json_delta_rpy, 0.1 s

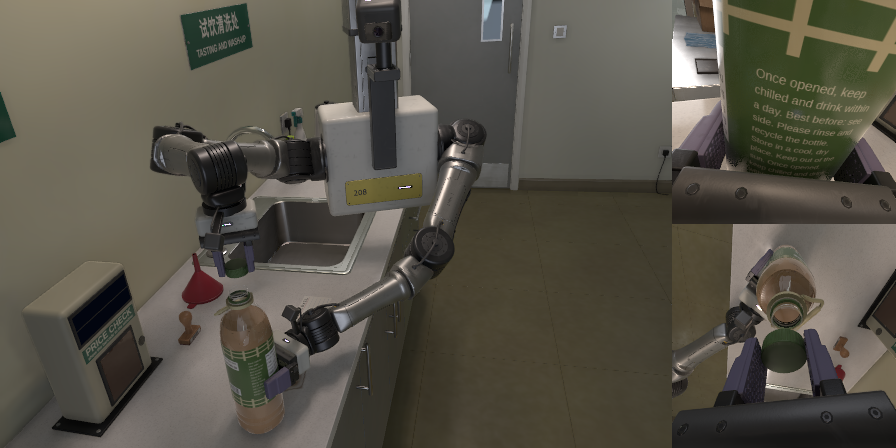R 594 -348 348, -1 0 -100, 9 -100 0, 38. L 602 -352 108, 66 -75 0, -75 -66 0, 89. Base. Camera 1380 -227 777, -90 6 -43, 11 99 -8

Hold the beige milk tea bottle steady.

{"right": {"position": {"x": 0.7, "y": -0.1, "z": -2.9}, "grip": 0.37}, "left": {"grip": 0.91}}
